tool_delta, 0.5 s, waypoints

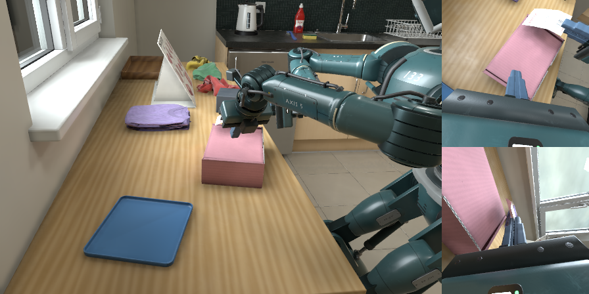R 104 349 980, -98 17 9, -17 -99 2, 0. L 49 343 797, -18 78 60, 95 -1 30, 0. Base. Camera 488, 2 43 90, 100 -4 0

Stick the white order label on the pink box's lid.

R569496482500501500499 L517479535500500500500
